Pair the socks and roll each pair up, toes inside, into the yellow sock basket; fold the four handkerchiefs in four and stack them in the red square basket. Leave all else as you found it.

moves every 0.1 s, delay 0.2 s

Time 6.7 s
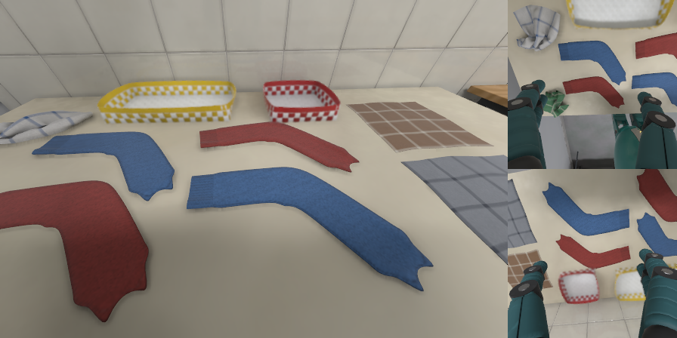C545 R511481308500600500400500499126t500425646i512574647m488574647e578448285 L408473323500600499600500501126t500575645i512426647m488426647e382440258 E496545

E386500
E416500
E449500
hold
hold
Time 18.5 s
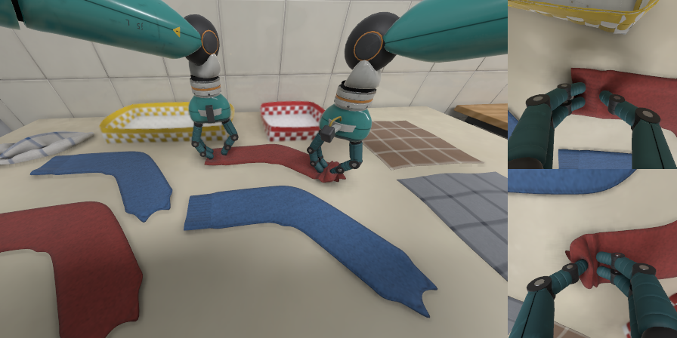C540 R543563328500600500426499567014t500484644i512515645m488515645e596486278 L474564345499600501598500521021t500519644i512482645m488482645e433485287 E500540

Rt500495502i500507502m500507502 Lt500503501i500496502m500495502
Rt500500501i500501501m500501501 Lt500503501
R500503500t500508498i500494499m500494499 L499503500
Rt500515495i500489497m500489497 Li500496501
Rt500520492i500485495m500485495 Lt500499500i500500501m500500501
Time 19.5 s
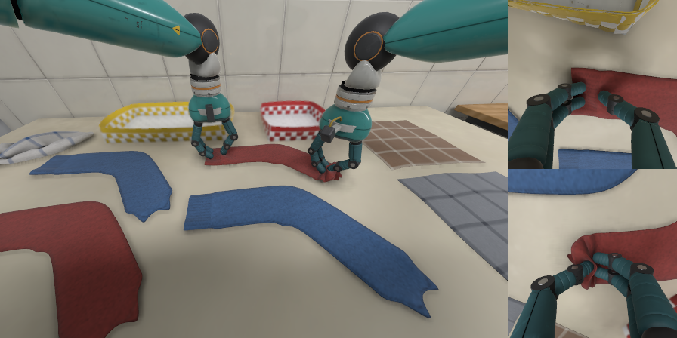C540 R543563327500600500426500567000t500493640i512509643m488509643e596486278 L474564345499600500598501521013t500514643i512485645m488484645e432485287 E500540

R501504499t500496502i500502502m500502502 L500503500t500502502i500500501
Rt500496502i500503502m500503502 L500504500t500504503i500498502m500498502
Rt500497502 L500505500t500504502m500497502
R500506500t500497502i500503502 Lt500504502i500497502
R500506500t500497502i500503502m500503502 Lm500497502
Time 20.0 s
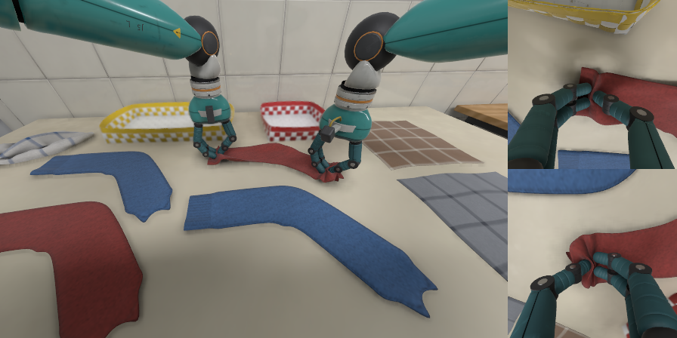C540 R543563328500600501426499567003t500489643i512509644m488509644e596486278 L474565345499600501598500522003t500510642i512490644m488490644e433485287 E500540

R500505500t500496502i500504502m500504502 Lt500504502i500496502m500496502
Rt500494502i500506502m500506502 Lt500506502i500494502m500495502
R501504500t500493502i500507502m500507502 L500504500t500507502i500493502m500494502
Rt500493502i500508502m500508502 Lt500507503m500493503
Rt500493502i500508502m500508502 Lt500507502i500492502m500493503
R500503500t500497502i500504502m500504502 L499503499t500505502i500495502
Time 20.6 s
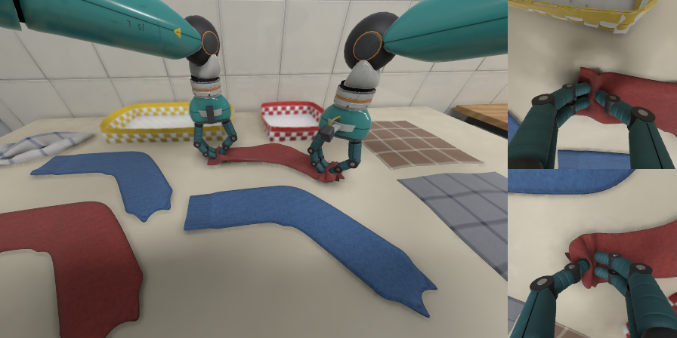C540 R543563328500600500426499567007t500487644i512511645m488511645e595486278 L474565345500600501598500521008t500513643i512489645m488488644e433485287 E500540

Rt500503500i500498500m500498500 Lt500497499i500502500m500500501
Rt500509497i500493498m500493498 Lt500489496i500508498m500506498
Rt500514494i500489496m500489496 Lt500482493i500513496m500511496
R501503499t500513494i500490496m500489496 L500503500t500482491i500515494m500513494
Rt500510495i500492497 Lt500485493i500512496m500512496
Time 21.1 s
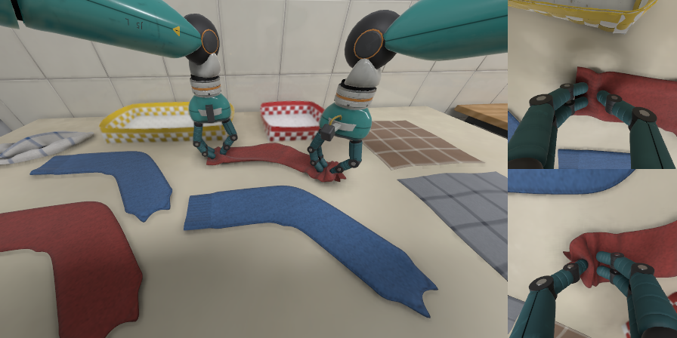C540 R543562328500600500426499567008t500487644i512512645m488512645e596486278 L474564345499600500598500521008t500513643i512487645m488488645e432485287 E500540

Rt500508497i500494498m500493498 Lt500489495i500510497m500509497
R500503500t500506498i500495499m500495499 L500502500t500491496i500507497m500507498
R500504500t500505498i500496499 L500503500t500493497i500506498m500505499
Rt500504498i500497499m500496499 L500504500t500496499i500503499m500503500
Rt500502499i500498500m500498500 L500505500t500499500i500501500m500500501
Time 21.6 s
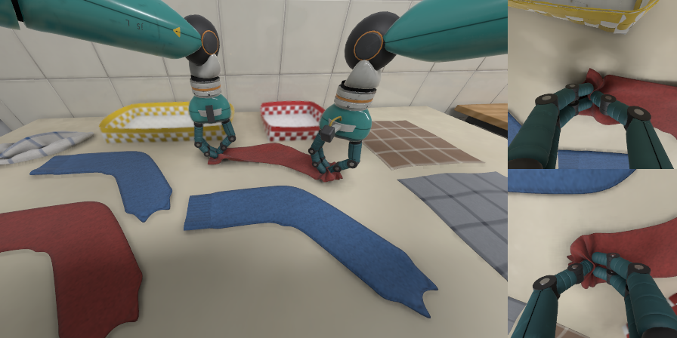C540 R543563328500600500426499567000t500492643i512507644m488508644e596486278 L474565345499600501598500521000t500506642i512493644m488493644e433485287 E500540

R501505499t500501501i500500501m500499501 Lt500501501i500500501m500499501
Rt500502500i500499500m500498500 Lt500500501m500500501
Rt500509497i500494498m500493498 Lt500495498i500504499m500503499
R500505500t500516492i500488495m500487495 L500504499t500489495i500508497m500508497
Rt500521488i500484492m500483492 Lt500481489i500515493m500514493
R501504500t500521487i500483492 L500504500t500480488i500516492m500516493
R501504499m500483491 Lt500480488i500516492
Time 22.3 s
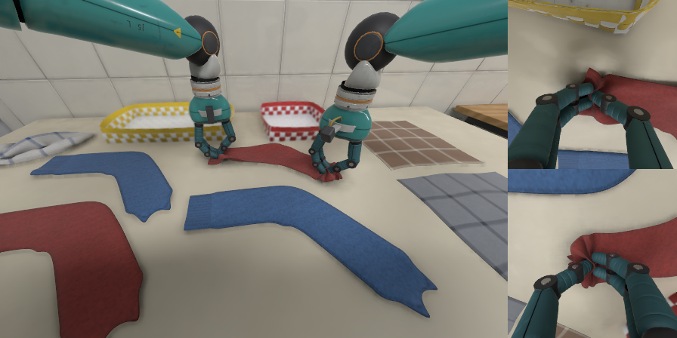C540 R543563328500600501426499567000t500493643i512507644m488507645e596486278 L474565345499600501598500521000t500507643i512493644m488493644e433485287 E500540

hold
Rm500483492 Lt500480488m500515493
hold
R500502500 L500502500
R499495501 L502495500
R498487502 L503486500
R497480503 L504479501
R496479503 L504479501i500516492
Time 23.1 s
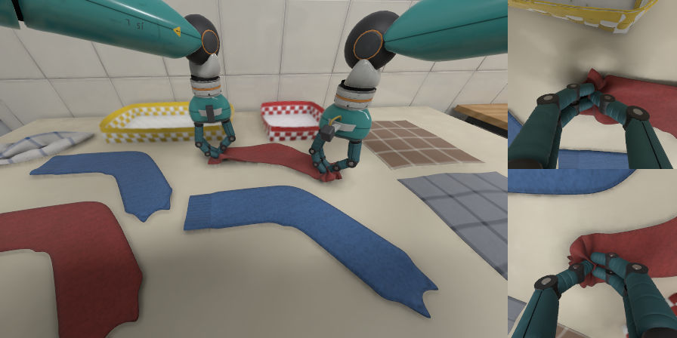C540 R543562328500600500426500567000t500493643i512506644m488507645e596486278 L475564345499600500598501521000t500505642i512495644m488494644e433485287 E500540

R496480503499501499500 L505480500499499500500
R497481503 L505481500
R496481503 L504481500t500480488
R495482501 L503482499
R494483499 L501483497499500499500
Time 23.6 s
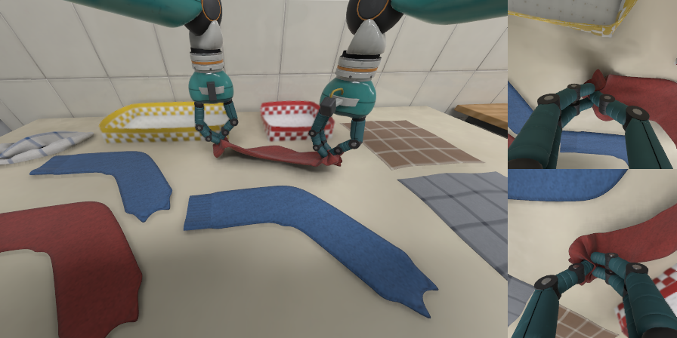C540 R541551329500600500426500568000t500493643i512506644m488506645e595480279 L477553345499600500597501522000t500505642i512495644m488495644e432478289 E500540

R493485496 L499485495m500516492
R491488491 L494488490
R488490487 L492491486
R486493483 L488493483500501500500
R485495480499501500500 L486495481
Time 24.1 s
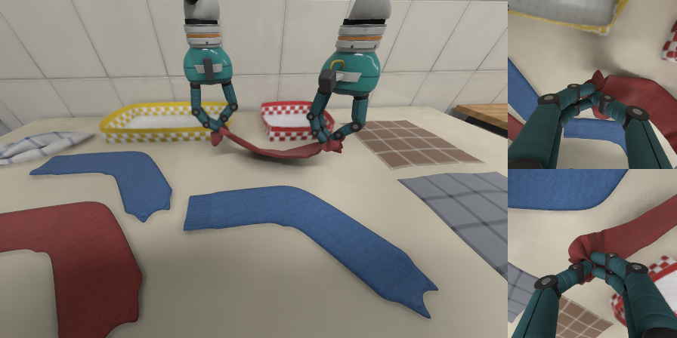C540 R538542328501600500426501568000t500493643i512506644m488506645e594476280 L477544343500600500597500522000t500505642i512495644m488495644e428473289 E500540

R484496478e500496501 L485496479
R484496478 L485497478
R484496478500501500500 L485497479499501500500
R483495478 L485496479
R483496477 L485496478
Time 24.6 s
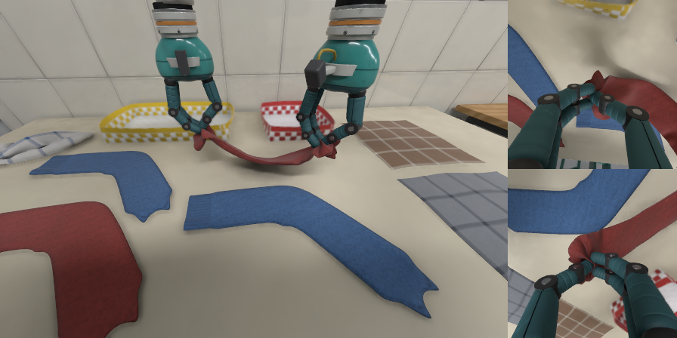C540 R530539317501600499427501568000t500493643i512506644m488506645e594475281 L470540333500600500598500521000t500505642i512495644m488495644e413471285 E500540

R484496477 L484497478
R484496478 L484497479
R484496478 L485496479499501500500
R483496478499501501500 L485496478
R484496478 L484496478
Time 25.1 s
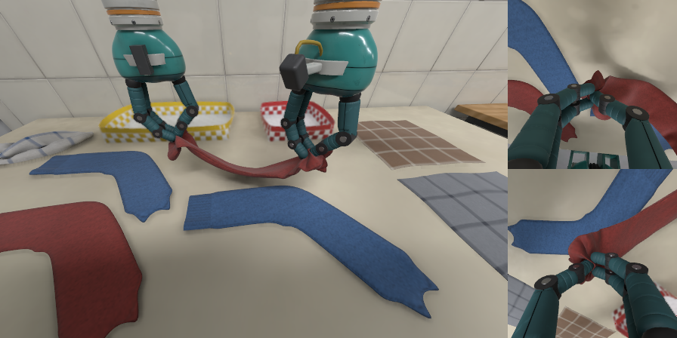C540 R521536305501600500428501569000t500493643i512506644m488506645e591475282 L461538321500600500598500520000t500505642i512495644m488495644e401468280 E500540

R484496477500501500500 L484496479
R484495477 L485496479
R483495478 L485496478
R484496479 L486496480499501500500
R491498487 L491498488
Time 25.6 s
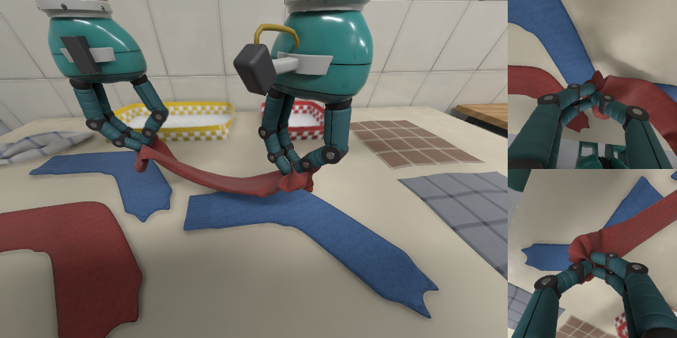C540 R512534293500600500428501570000t500493643i512506644m488506645e586475284 L453535310500600500598500520000t500505642i512495644m488495644e390466273 E500540

hold
R500500500
hold
hold
hold
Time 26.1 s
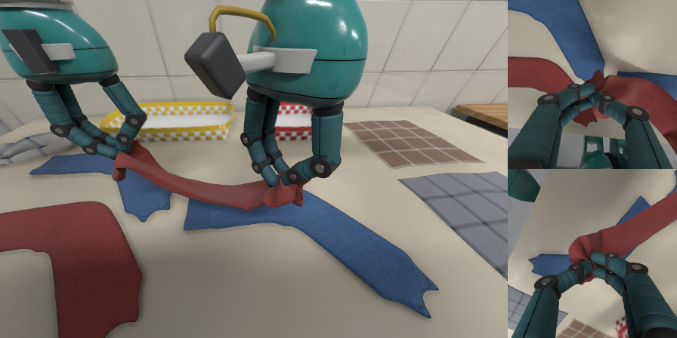C540 R508532287501600499428501570000t500493643i512506644m488506645e582475285 L449534304500600499598500519000t500505642i512495644m488495644e385464269 E500540

R500501500
L500500500
hold
hold
hold
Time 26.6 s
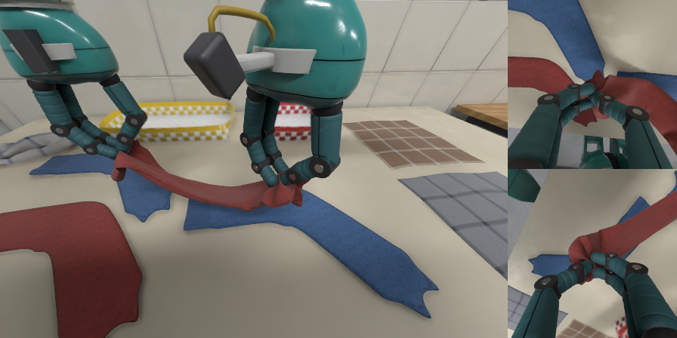C540 R508533287500600499428501570000t500493643i512506644m488506645e582475285 L449534304500600499598500519000t500505642i512495644m488495644e385464269 E500540

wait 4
B500502500
B499507500
B498512500
B497517500
L499500499501500500500 B496521500
B496525500
B496528500
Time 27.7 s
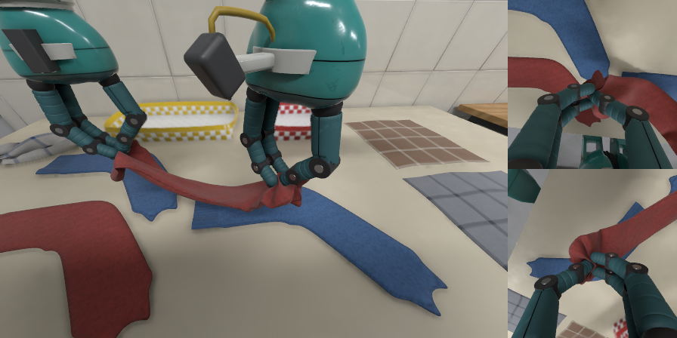C540 R506534286500600499428501570000t500493643i512506644m488506645e580477284 L447536303500600499598500519000t500505642i512495644m488495644e383466268 E500540

B495531499
B494534499
L499500500 B494536500
B494537500
B494538500
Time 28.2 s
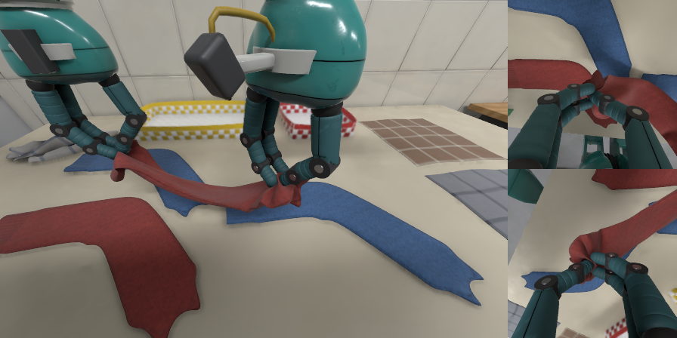C540 R509530287500600499428501570000t500493643i512506644m488506645e583473285 L450531303500600500598500519000t500505642i512495644m488495644e386461268 E500540

B494538499
B494537499
B495535500
B495533500
B495531500
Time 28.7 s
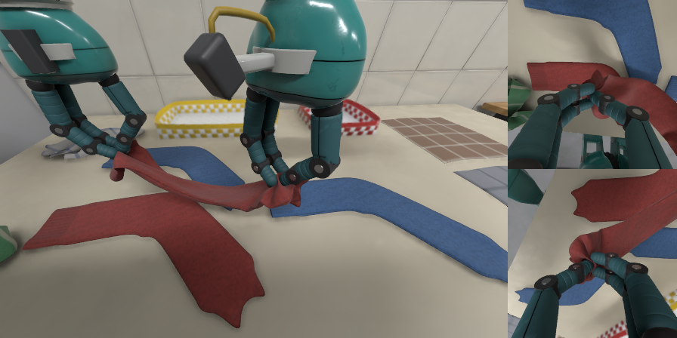C540 R504531286501600499428501569000t500493643i512506644m488506645e579474285 L445533302500600500598500520000t500505642i512495644m488495644e382463266 E500540

B495529500
B496525500
B497521500
B497516500
B498511500
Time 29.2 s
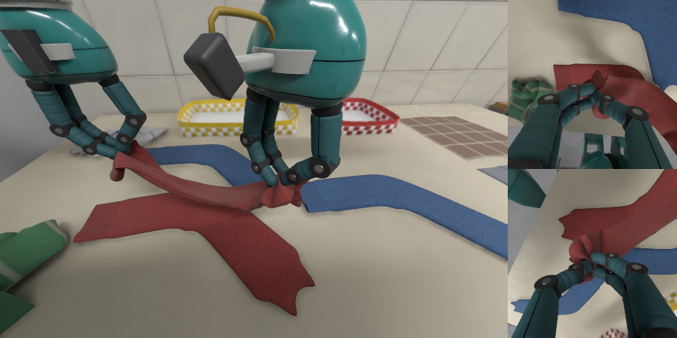C540 R506530287501600499428501569000t500493643i512506644m488506645e581473285 L447531303500600500598500519000t500505642i512495644m488495644e383461268 E500540

B499507499
hold
hold
hold
hold
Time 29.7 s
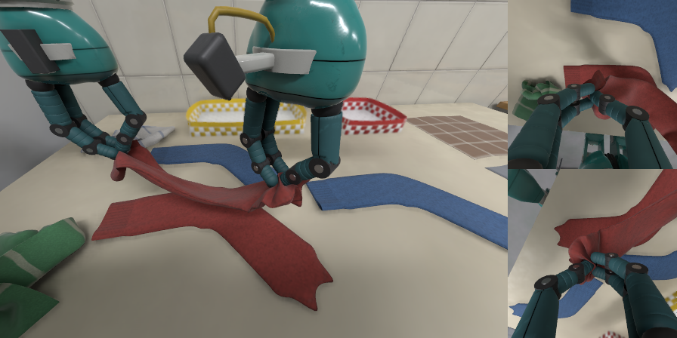C540 R505531285501600499428501570000t500493643i512506644m488506645e580474283 L446533302500600500598500519000t500505642i512495644m488495644e382463267 E500540

hold
hold
hold
hold
R500508500 L500508500
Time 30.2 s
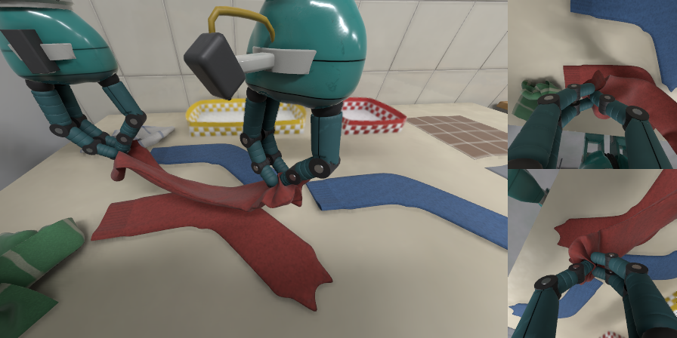C540 R505531285500600499428501570000t500493643i512506644m488506645e580474283 L446533302500600500598500519000t500505642i512495644m488495644e382463266 E500540

R500516500 L499517500
R501521501 L499521500
R501520501 L499520501
R500519500501500501500 L499519500
R500518499 L499519499
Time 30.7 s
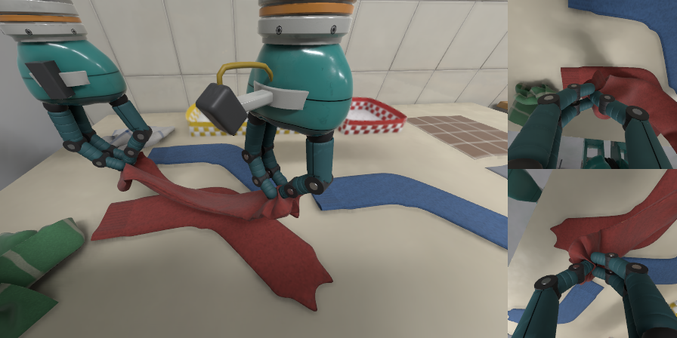C540 R505538285501600499428501570000t500493643i512506644m488506645e580478283 L446540302500600500598500519000t500505642i512495644m488495644e383466267 E500540

R500517498 L500517499
R500515497 L500516497
R500514496 L499514496
R500514496 L499514496
R500513496 L499513496
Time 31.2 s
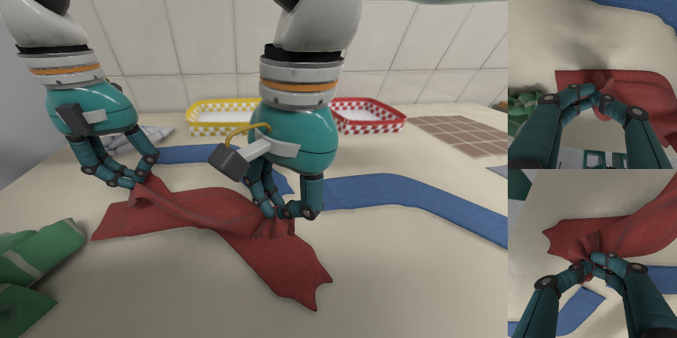C540 R505547285500600500428500570000t500493643i512506644m488506645e580483281 L446549301500600500598500519000t500505642i512495644m488495644e383471267 E500540

R499512495 L500512495
R499511495 L500511495
R499510495 L499511495
R499510495 L499510495
R499509494500499500500 L499509494
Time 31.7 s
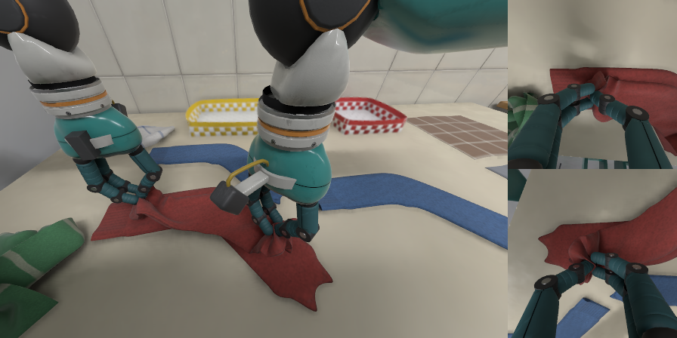C540 R505554282500600500428500570000t500493643i512506644m488506645e579488280 L445556299500600500598500519000t500505642i512495644m488495644e383475266 E500540

R499509494 L499509494
R499508495 L499508495
R499505497 L499505497
hold
hold
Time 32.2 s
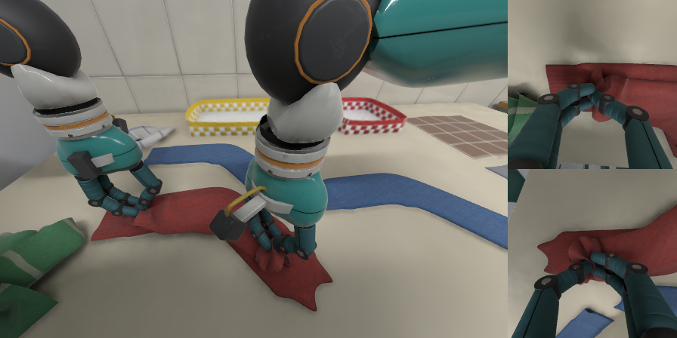C540 R505559279500600500428500569000t500493643i512506644m488506645e579491279 L445560296500600500598500519000t500505642i512495644m488495644e382477265 E500540

hold
R501501500 L500501500
R501502499 L500502500
R501502499t500515492i500489495m500488495 L499502500t500486492i500511495m500511495
R501501499t500502499i500499500m500499499 L498502500t500499499i500499500m500499500
R502501498t500493502i500507502m500506501 L497501500t500509503i500492503m500493503
R502500498t500490502i500509502m500509501 L497500499t500511503i500490503m500490503
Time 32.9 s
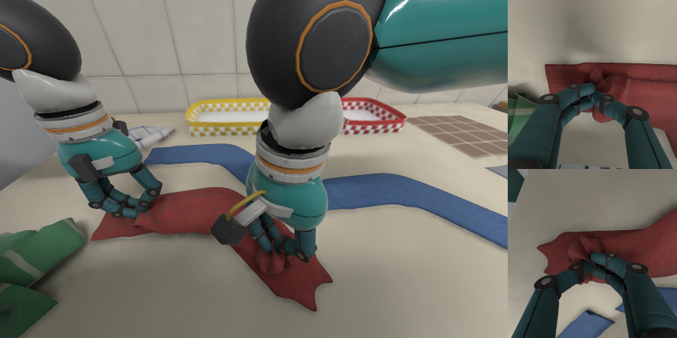C540 R505559279500600500428500569000t500493643i512506644m488506645e579491279 L444561296500600500598500519000t500505642i512495644m488495644e382478265 E500540

R502500498t500488503i500512502m500511502 L497500499t500514503i500487502m500488502
R502500498t500493501i500507501m500507501 L497500499t500507502i500493501m500493501
R502500498t500495500i500506500m500506500 L497500500t500506500i500493500m500494500
R502500498t500497500m500504500 L497500500
R502500498t500496500i500504500m500504500 L497500500t500505500i500495500m500495500
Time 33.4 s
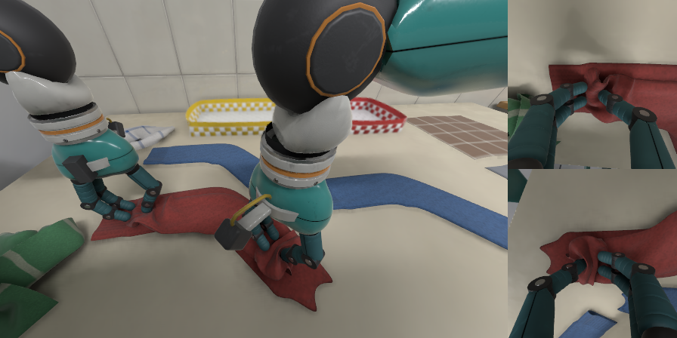C540 R506559278500600500428500569018t500482646i512517647m488517646e580492279 L443561295500600500598500519017t500518646i512483647m488484647e381478264 E500540

R503500498t500496500i500504500m500504500 L497500499
R503500498t500495500i500505500m500505500 L497500499t500505500i500495500m500495500
R502500498i500504500 L497500499m500496500
R502500498t500495500i500506500m500505500 L497500500t500505500i500495500m500494500
R502500498t500496500 L497500500m500496500
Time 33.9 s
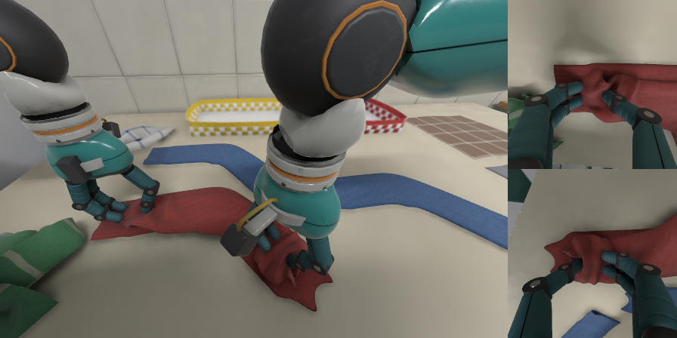C540 R507559277500600500428500569029t500476645i512522646m488522646e581492278 L441561295500600500598500519029t500523646i512478647m488478647e380477263 E500540

R502500498t500494500i500506500m500506500 L497500500t500506500i500494500m500494500
R502500498t500496500i500504500m500504500 L497500499t500504500i500496500m500497500
R502500498t500494500i500506500m500506500 L497500499t500506500i500494500m500494500
R502500498t500496500i500504500 L497500499t500503500i500497500m500496500
R502500498t500494500i500506500m500506500 L498500500t500506500i500494500m500494500
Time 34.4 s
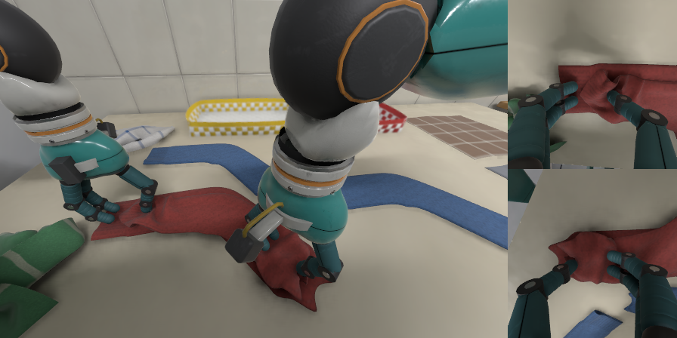C540 R508559276500600500428500569043t500469645i512529647m488529646e582492278 L440561295500600500598500519042t500530646i512471647m488471647e379477262 E500540

R502500498t500496500i500504500m500504500 L498500500t500504500i500497500m500496500
R502498498t500494500i500506500m500506500 L497499500t500507500i500493500m500494500
R502496498 L497496499t500505500i500495500
R501492499 L499492499
R500488500 L499488500
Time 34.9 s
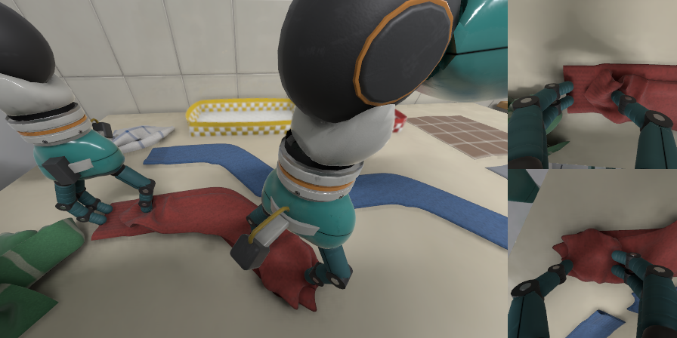C540 R509559275500600500428500569056t500463645i512536646m488536646e583492278 L438561295500600500598500519055t500537645i512465647m488465647e378476261 E500540

R500485500 L499485500
R500483500 L500483500
R500483500 L500483500e498487500
R500483500 L500482500
R500483500e500487504 L500482500
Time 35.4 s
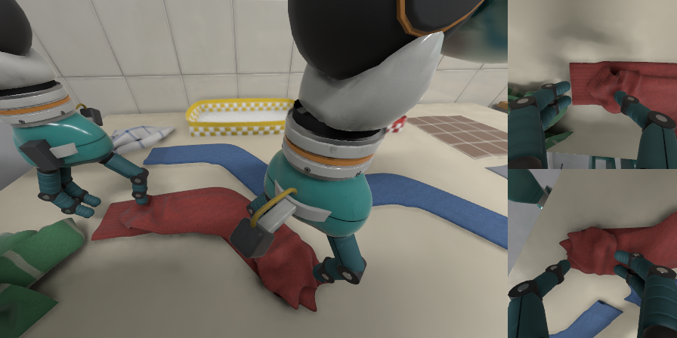C540 R510553274500600500428500569062t500460645i512539646m488539646e584488279 L438554294500600500598500519062t500540645i512461647m488462647e377473260 E500540

R500484500 L500484500
R500489501 L500490500
hold
hold
L500500500
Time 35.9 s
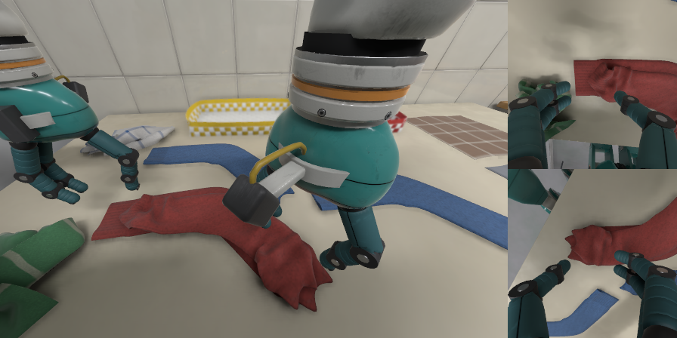C540 R510544274500600500428500569062t500460645i512539646m488539646e584483280 L438546294500600500598500519062t500540645i512461647m488462647e376467260 E500540

R499500501t500501500i500499500m500499500 L500500502t500499500i500501500m500501500
R498501509500501500500t500505500i500497500m500497500 L500501512t500496500i500503500m500503500
R497502519500502500500t500503500 L499501522500501500500t500497500m500502500
R497502524500502500500t500506500i500495500m500495500 L499501528500502500500t500493499i500505499m500505499
R496501524500502500500t500501500i500498500m500498500 L499502529500503500500t500498500i500502500m500502500
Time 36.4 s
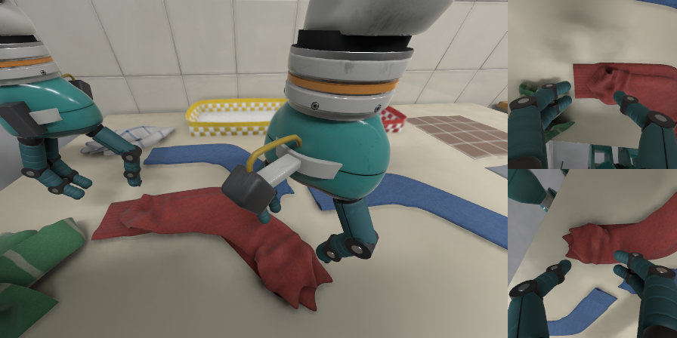C540 R509545277500600500429500570058t500462645i512537646m488538646e584483280 L438546298500600500598500519059t500538645i512462647m488463647e376468261 E500540

R496501524500502500500t500505500i500497500m500497500 L499502528t500495500i500504500m500504500
R497502523500502500500t500501500i500499500m500500501 L499501528501502500500t500500501i500500501m500500501
R497502523500502500500t500504500i500497500m500497500 L499501528501502500500t500496500i500503500m500503500
R496502524501502500500t500501500 L499501529501502500500t500499500i500501500m500501500
R496502524501502500500t500504499 L499502528500502500500t500496499i500504499m500503499
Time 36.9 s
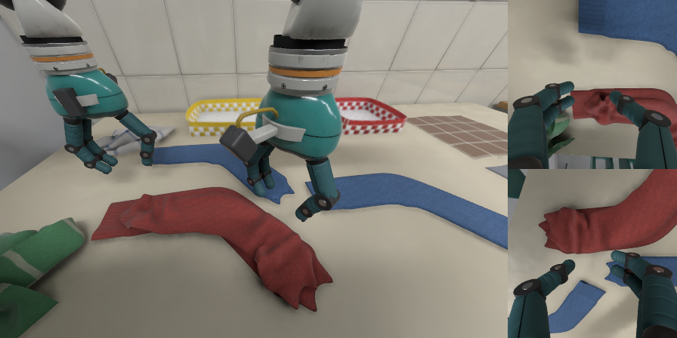C540 R507545290500600499431500573051t500466645i512534647m488534647e581482281 L437547313500600500599500515050t500534646i512466647m488466647e382470266 E500540

R497502523500502500500t500501500i500498500m500498500 L499502528500502500500t500499500i500501500m500501500
R497502523500502500500t500504500i500497500m500497500 L499502528501502500500t500496500i500503500m500503500
R496503523501502500500t500501500i500497500m500497500 L499502527501502500500t500499500
R497504521501502500500t500505499i500496499m500496499 L499503524501502500500t500495499i500504499m500504499
R497505518500502500500t500499500i500499500m500499500 L500505522500502500500t500501500i500501500m500501500
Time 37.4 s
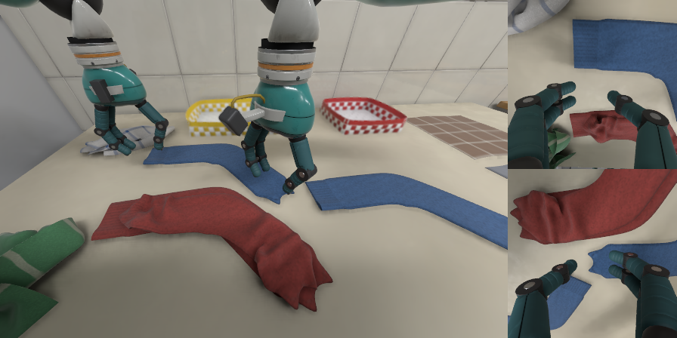C540 R505546303500600500434500575043t500470645i512531647m488531646e577482283 L436548328500600500599500511043t500530645i512469647m488469646e390472272 E500540

R498508516 L500508519
R499510513 L500510515
R500513510 L499512512501500501500
R500513509 L499514509
R500514508 L500515508
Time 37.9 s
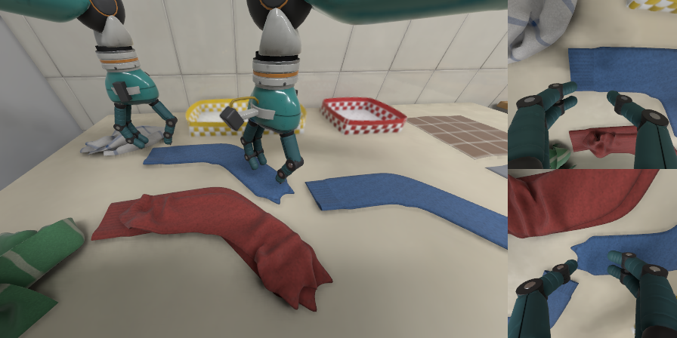C540 R504550311500600499436500576042t500470645i512529647m488529646e573483283 L436552338500600499600500509042t500530645i512471646m488471646e398475277 E500540

R500515507 L500514508
R500515506 L501514507
R500514506 L500514507
R500509504 L500509504
hold
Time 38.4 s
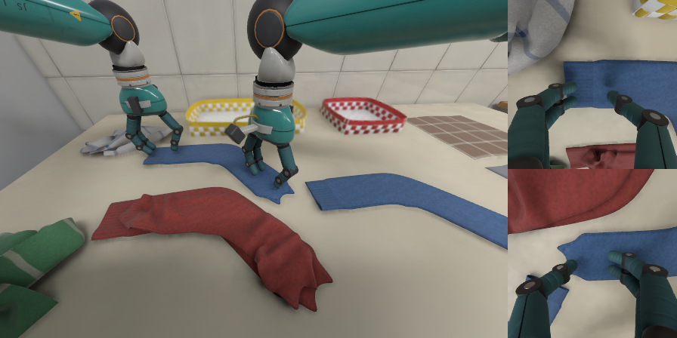C540 R504558316500600500436500577042t500470645i512529647m488529646e570487283 L436560342500600500600500509042t500530645i512471646m488471646e404480279 E500540

hold
hold
hold
R500501500 L500501500
R500502500 L500502500
R500503500 L500503500
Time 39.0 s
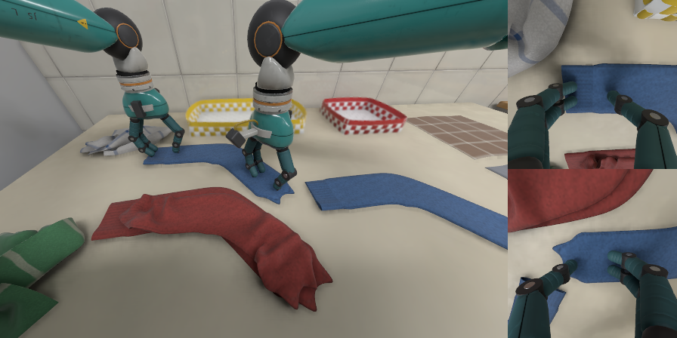C540 R504560316500600500436500577042t500470645i512529647m488529646e569488283 L436561343500600500600500509042t500530645i512471646m488471646e405481279 E500540

R500503500 L500503500
R500503500 L500503500
R500503500t500502500i500497500m500497500 L500504500t500498500i500503500m500503500
R499503501t500504499i500496499 L501504500t500496499
R499503501t500510498i500493499m500493499 L502504500t500491498i500507499m500507499
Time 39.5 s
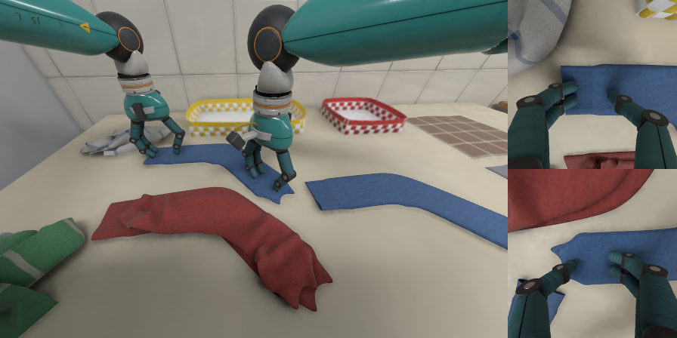C540 R504561316500600500436500577042t500470645i512529646m488529646e569489282 L436563343500600500600500509042t500530645i512471646m488471646e406482279 E500540

R499503501t500513497i500490498m500490498 L503503500t500487497i500510498m500510498
R499503502t500512497i500491498m500491498 L504503500t500488497i500510498m500509498
R499502502t500509498i500492499m500492499 Lt500491498i500508499m500508499
R498502502t500506499i500493499m500493499 L503502501t500493498i500507499m500506499
R498501502t500505499m500494499 L503501501t500495499m500506499
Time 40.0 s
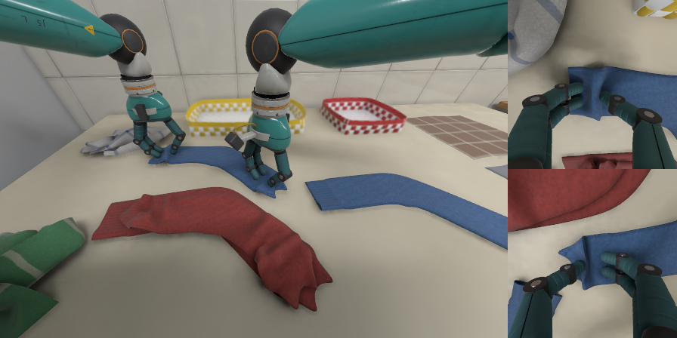C540 R503561317499600500436500577018t500484642i512519644m488519644e568489282 L437563343499600500600501509019t500517642i512481644m488481644e407482280 E500540

R499501502t500505500i500495500m500494500 L504501500t500495500i500505500m500505500
R499502502i500496500 L504501500t500496500i500504500m500504500
R498502502t500504500i500496500m500496500 L504502500t500496500i500504500m500504500
R499502502t500504499i500496500m500495500 L503502501t500496500i500504500m500504500
R499502502t500504499i500496500 L502502501t500496500i500504500m500504500
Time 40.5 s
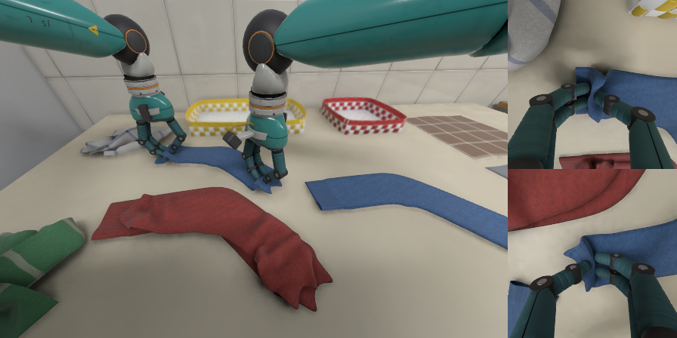C540 R502562318500600500436500577004t500491642i512511643m488511644e567489283 L439563343500600500600500509005t500510641i512488644m488488644e408482280 E500540

R498502502t500504499i500496500m500496500 L503503500t500496499i500504500m500504500
R498502502t500504499m500496500 L503503500t500496499i500504500m500504500
R498502502t500504499i500497500 L503503500i500504499m500504499
R498503502t500505499m500497500 L503503500t500495499i500504499m500504499
R498503503i500497499m500497499 L504503500i500505499m500504499
